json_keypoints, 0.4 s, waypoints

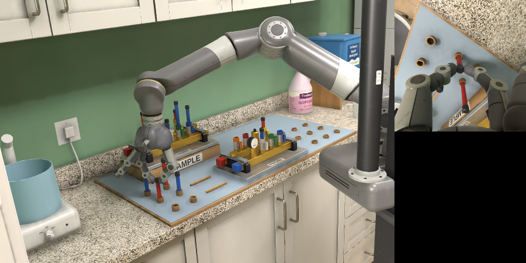R 297 639 977, 3 5 -100, 57 82 5, 11, tips 0 -18 175, 30 120 161, 0 16 178, -30 122 159. Camera -887 789 1502, 92 -23 -31, -27 -96 -9
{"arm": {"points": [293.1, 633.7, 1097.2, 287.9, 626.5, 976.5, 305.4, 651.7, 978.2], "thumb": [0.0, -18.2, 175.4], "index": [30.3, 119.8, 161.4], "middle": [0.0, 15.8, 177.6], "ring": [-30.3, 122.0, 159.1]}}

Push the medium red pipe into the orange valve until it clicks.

{"arm": {"points": [293.3, 633.4, 1137.2, 290.9, 631.0, 1016.8, 302.5, 647.3, 1017.9], "thumb": [0.0, -0.7, 167.4], "index": [30.3, 109.6, 169.0], "middle": [0.0, -10.6, 164.6], "ring": [-30.3, 109.6, 168.9]}}
